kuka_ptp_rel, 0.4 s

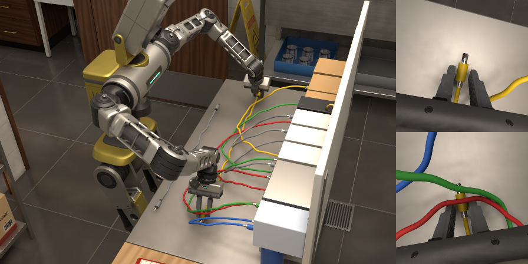R joints 85 28 -125 109 -112 82 -6, 353 -199 17, 3 -42 -91, -100 -8 0, 23. L joints 56 83 -92 94 56 -65 117, 330 569 16, -1 42 -91, 100 1 0, 23. Torso joints 449. Base. Camera 812 -1283 1297, -31 72 -62, 93 36 -4

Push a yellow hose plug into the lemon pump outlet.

R: PTP_REL {A1 0.03, A2 0.15, A3 -0.06, A4 0.21, A5 -0.13, A6 -0.08, A7 0.03}
R: GRIP(0.0)
L: PTP_REL {A1 -0.03, A2 -0.04, A3 0.00, A4 -0.07, A5 0.00, A6 0.01, A7 0.00}
L: GRIP(0.0)
